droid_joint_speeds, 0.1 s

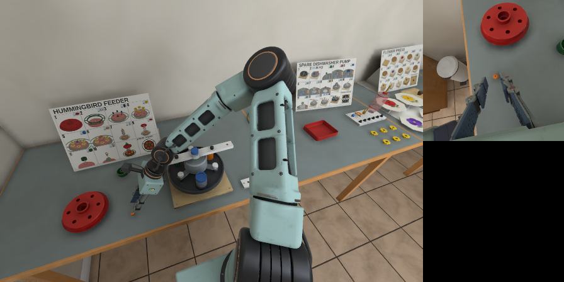R joints 29 57 58 126 129 -16 -32, 384 282 82, -2 55 -83, 100 3 -1, 31. Torso joints 439. Base. Camera -3 110 728, 67 -22 -71, -31 -95 0

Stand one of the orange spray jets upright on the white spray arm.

[-0.61, -0.26, -0.06, -0.33, 0.06, -0.67, 0.21, 0.78, 0.001, 0.000, 0.000, 0.00]
